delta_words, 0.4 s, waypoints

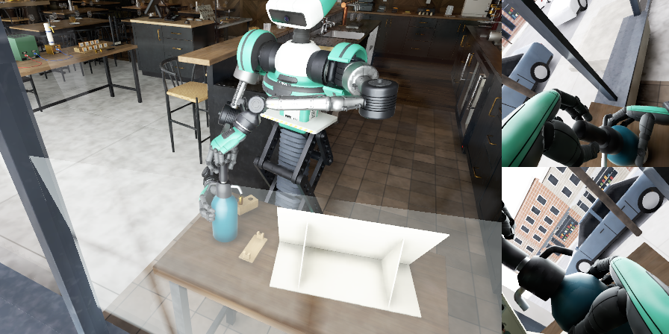R -81 676 866, 69 0 -73, -73 0 -69, 86, tips 15 -9 124, 21 91 125, 4 92 125, -13 91 122, -28 91 109. L -75 523 867, 0 100 0, 94 0 35, 31, tips 15 -24 124, 23 -70 125, 6 -70 125, -10 -41 65, -22 -39 59. Base. Camera 802, 1 52 86, 100 -2 0

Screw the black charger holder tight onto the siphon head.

R right 0 tipaway 0 close 14t501512503i500491500m500496500r500497500l500500500 L left 1 up 1 near 1 ccw 44 close 7t500495500i500506500m500505500r500500502l500500500 B500500500
